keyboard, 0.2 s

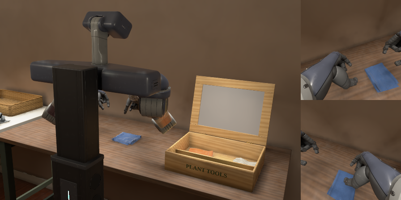R -120 533 1788, -39 89 22, 46 -2 89, 27, tips 15 17 125, 15 76 125, 6 44 74, -10 40 66, -21 40 60. L -267 532 1864, 41 89 -19, -45 2 -89, 27, tips 15 -18 124, 15 -76 125, 7 -43 74, -10 -41 66, -21 -39 60. Base. Camera 1538, 1 25 97, 100 -2 0

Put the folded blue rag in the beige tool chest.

R> d3 f9 s1 x1 L> d8 f7 s3
